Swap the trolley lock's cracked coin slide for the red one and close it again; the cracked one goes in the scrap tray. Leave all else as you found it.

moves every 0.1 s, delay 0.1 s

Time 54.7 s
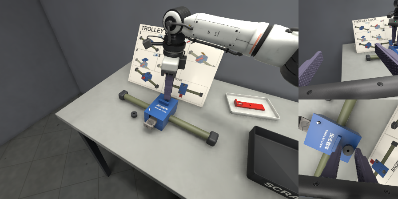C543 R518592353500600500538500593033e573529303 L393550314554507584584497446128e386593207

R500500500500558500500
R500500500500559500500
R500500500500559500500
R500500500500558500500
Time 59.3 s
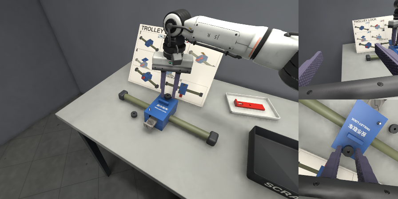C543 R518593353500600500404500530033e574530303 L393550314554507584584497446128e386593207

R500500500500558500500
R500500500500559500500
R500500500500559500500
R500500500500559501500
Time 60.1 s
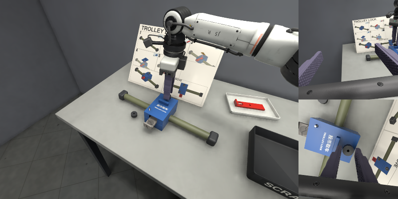C543 R518592353500600500547500588033e573529303 L393550314554507584584497446128e386593207

R500500500500558500500e500494499
R500500500500558500500
R500500500500559500500
R500501500500559500500
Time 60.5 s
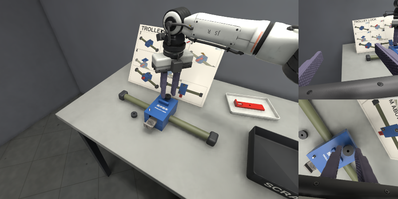C543 R518593353500600500598500519033e573527303 L393551314554507584584497446128e386593207

R500500500500558500500
R500501500500558500500
R500506500500559500500
R500511500500555500490
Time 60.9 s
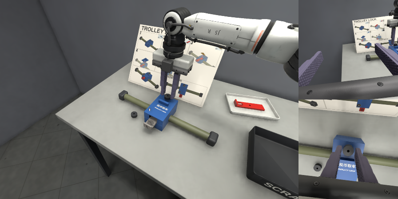C543 R518593353500600500577500437033e573526302 L393551314554507584584497446128e386593207

R500509500500534500500
R500503500500512500500
R500500500500502500500
R500500500500496500500
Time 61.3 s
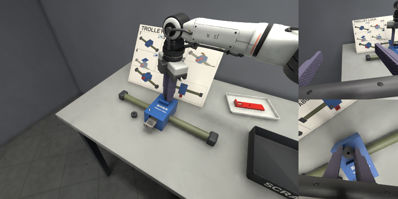C543 R518596353500600500535500406027e573527303 L393551314554507584584497446128e386593207

R500500500500475500494
R500500500500453500500
R500500500500444500500
R500500500500442500500
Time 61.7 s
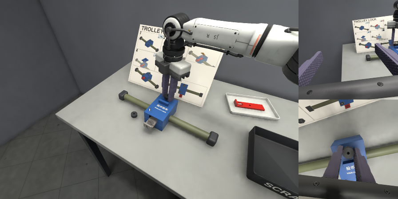C543 R518596353500600500566500424027e573528303 L393551314554507584584497446128e386593207

R500500500500441500500
R500500500500441500500
R500500500500441500500
R500500500500442500500
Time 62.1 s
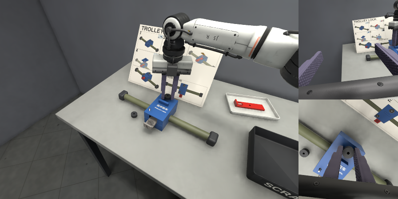C543 R518596353500600500600500502027e573529303 L393551314554507584584497446128e386593207

R500500500500442500500
R500500500500441500500
R500500500500441500500
R500500500500441500500
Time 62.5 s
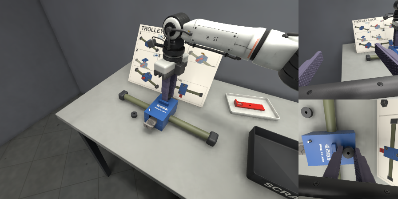C543 R518596353500600500562500579027e574531303 L393551314554507584584497446128e386593207

R500500500500441500500e501498499
R500500500500442500500
R500500500500442500500
R500500500500441500500
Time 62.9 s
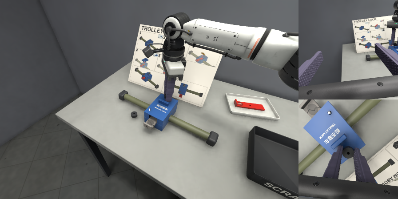C543 R518596353500600500478500598027e574530303 L393551314554507584584497446128e386593207

R500500500500441500500
R500500500500441500500
R500500500500441500500
R500500500500445500510
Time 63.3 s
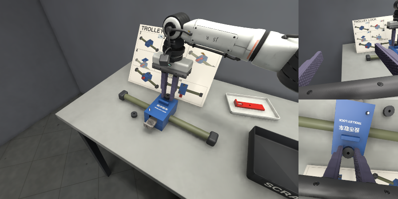C543 R518596353500600500411500545027e574531303 L393551314554507584584497446128e386593207

R500500500500466500506
R500500500500488500500
hold
hold
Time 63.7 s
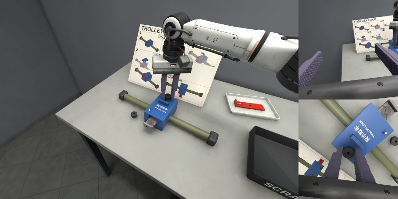C543 R518596353500600500400500494031e574532303 L393551314554507584584497446128e386593207

hold
hold
hold
R500494500500525500500
R500489500500549500500
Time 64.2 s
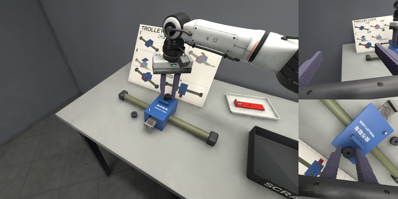C543 R518596353500600500400500499033e574532303 L393551314554507584584497446128e386593207

R500491500500557500500
R500497500500558500500
R500500500500558500500
R499500500500558500500
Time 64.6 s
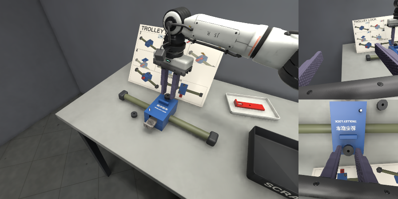C543 R518593353500600500434500575033e573530303 L393551314554507584584497446128e386593207

R499500500500557500500e500496499
R500500500500557500500
R501500500500558500500
R500500500501558500500
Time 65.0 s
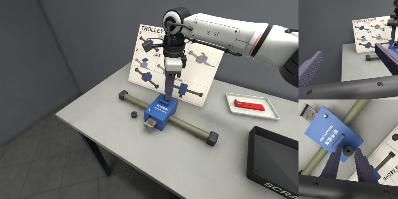C543 R518593353500600500514500599033e573529303 L393551314554507584584497446128e386593207

R500500500501557500500
R500500500500557501500
R500500500500558501500
R500500501500558500500e499494499
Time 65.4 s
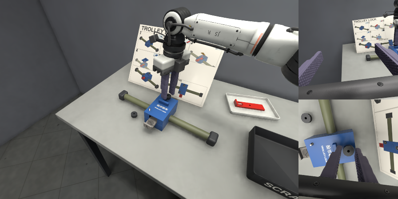C543 R518593353500600500585500553033e574528303 L393551314554507584584497446128e386593207

R500500500500557500500
R500500500500557500500
R500500500500558500500
R500501500500558500500
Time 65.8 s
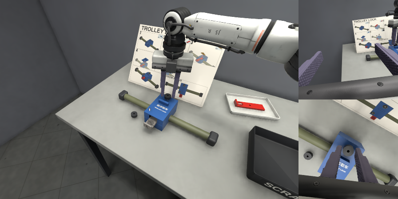C543 R518593353500600500595500470033e573526302 L393550314554507584584497446128e386593207

R500506500500558500500
R500510500500554500490
R500508500500534500500
R500503500500512500500
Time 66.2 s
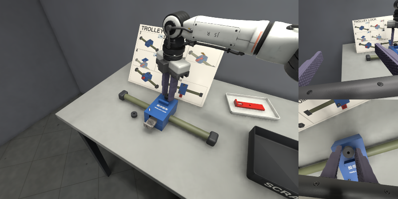C543 R518595353500600500544500410033e573526302 L393550314554507584584497446128e386593207

hold
R500500500500496500500
R500500500500477500500
R500500500500457500495
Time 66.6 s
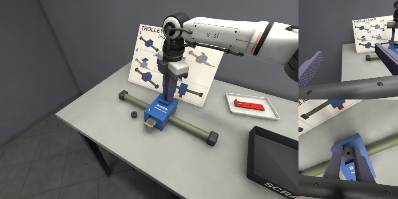C543 R518596353500600500546500411027e573527302 L393550314554507584584497446128e386593207

R500500500500447500500
R500500500500445500500
R500500500500445500500
R500500500500445500500
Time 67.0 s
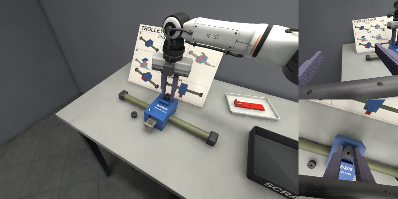C543 R518596353500600500595500470027e574528303 L393550314554507584584497446128e386593207

R500500500500445500500
R500500500500445500500
R500500500500446500500
R500500500500446500500
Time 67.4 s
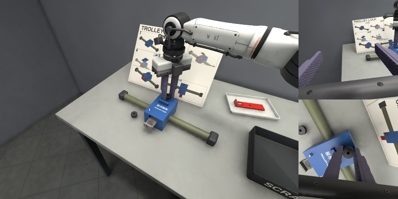C543 R518596353500600500587500550027e574529303 L393550314554507584584497446128e386593207

R500500500500445500500
R500500500500445500500
R500500500500445500500e499497500
R500500500500445500500
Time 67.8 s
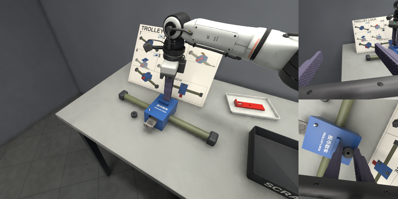C543 R518596353500600500522500597027e574531303 L393550314554507584584497446128e386593207

R500500500501445500500
R500500500501445500500
R500500500500445500500
R500500500500445500500
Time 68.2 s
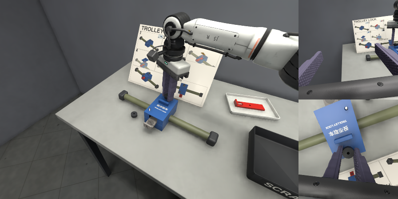C543 R518596353500600500443500582027e574530303 L393551314554507584584497446128e386593206

R500500500501445500500
R500500500500445500500
R500500500500445500500
R500500500500445500500
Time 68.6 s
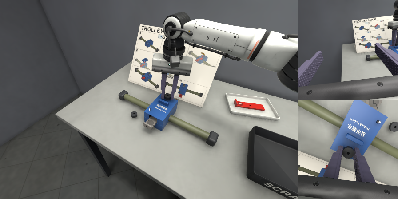C543 R518596353500600500401500514027e574531303 L393551314554507584584497446128e386593207

R500500500500446500500
R500500500500449499500
R500498500501468499500
R500494500500489500500
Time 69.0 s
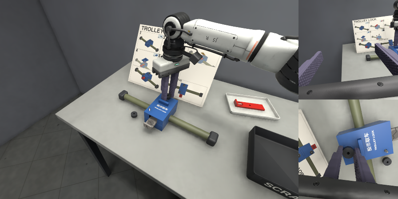C543 R518596353500600500419500442027e573532303 L393551314554507584584497446128e386593207

R500489500
R500486500500500500500
R500490500
hold
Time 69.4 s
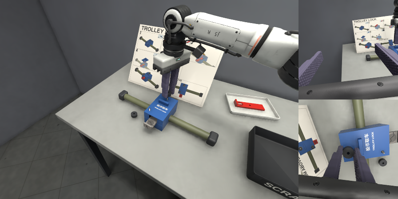C543 R518591353500600500421500438027e573530303 L393551314554507584584497446128e386593207

hold
R506495498500508500500
R513491494500518500500
R520494491500533500500
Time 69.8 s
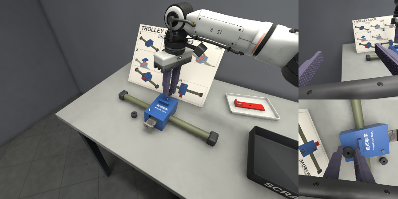C543 R520589353500600500416500445027e574529303 L393551314554507584584497446128e386593206

R524501490499547500500
R525507490499553501500e528500491
R524512489499554501500e528501490
R522516490500555500500
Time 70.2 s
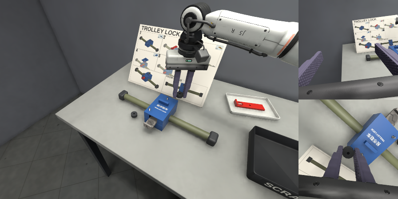C543 R530590348500600500401500512027e585529300 L393551314554507584584497446128e386593207

R519519492499555500500
R516522493499555500500
R513525494500555500500
R510528496500553500500
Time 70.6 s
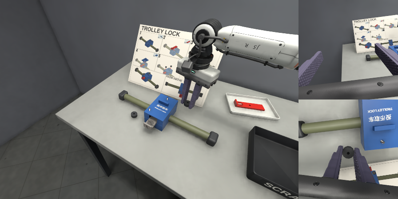C543 R538599345500600500442500581027e594532296 L393551314554507584584497446128e386593207

R507530497500548500500
R503527499500530500500
R501522499500512500512
R501512500500504500500
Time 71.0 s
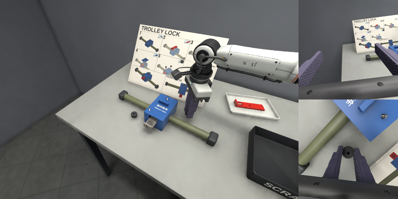C543 R540611344500600500494500600027e597537295 L393551314554507584584497446128e386593206

R500504500
hold
hold
hold
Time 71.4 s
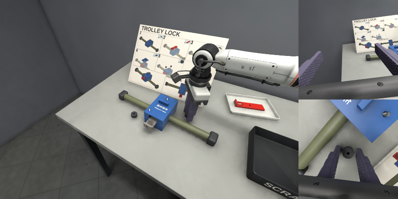C543 R540613344500600500497500600039e597539295 L393551314554507584584497446128e386593207

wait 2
R500489500
R499478500500504501521
R495470501501520505500e506486496
R491468501502536509500e512487492
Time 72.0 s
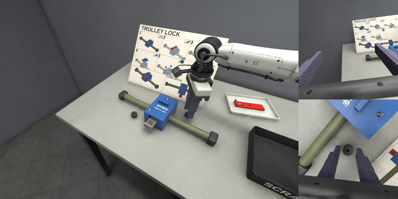C543 R540607344498600500503500600039e598537295 L393551314554507584584497446128e386593207

R487469502504545511500e513488491
R484473503505549511500
R481477504507550510500
R480479505509550509500
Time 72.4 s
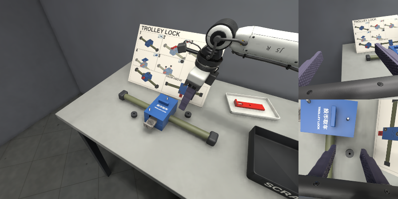C543 R534594345487598513566499576060e603531291 L393550314554507584584497446128e386593207

R479481505510549507500
R479484504511548505500
R479487504511548502500
R479489503511548500500e453482519
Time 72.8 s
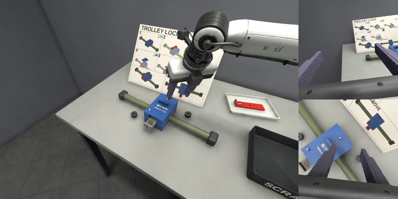C543 R525586347496593536599499512060e599526293 L393550314554507584584497446128e386593207

R478493503511546499500e440483519
R477498501511542497500e433492517
R483506500507529497500e450501511
R491514500503513499500
